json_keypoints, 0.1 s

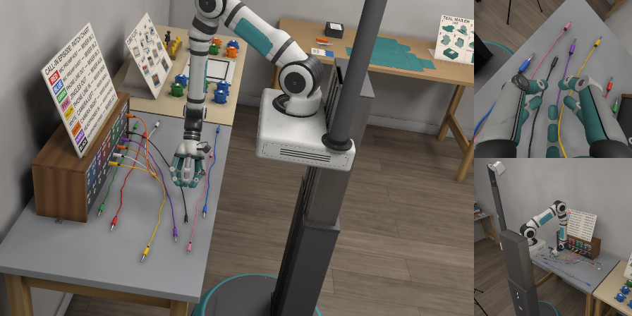R 377 39 82, -4 63 -78, 97 -17 -19, 39, tips 0 -27 146, 27 -8 147, 16 23 147, -17 23 146, -27 -9 146. Camera 221 1493 1169, 0 -84 -55, -99 -8 13
{"arm": {"points": [382.4, -36.2, 174.8, 348.7, 44.6, 87.4, 406.1, 34.2, 76.0], "thumb": [0.0, -27.3, 146.5], "index": [26.5, -8.5, 146.8], "middle": [16.1, 22.5, 146.8], "ring": [-16.7, 22.7, 146.2], "little": [-26.5, -8.6, 146.5]}}

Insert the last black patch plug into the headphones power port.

{"arm": {"points": [378.1, -24.6, 171.0, 339.4, 54.0, 83.8, 397.5, 47.1, 72.2], "thumb": [0.0, -27.4, 146.5], "index": [26.4, -9.0, 146.7], "middle": [16.1, 22.6, 146.8], "ring": [-17.2, 22.6, 146.1], "little": [-26.7, -8.4, 146.2]}}
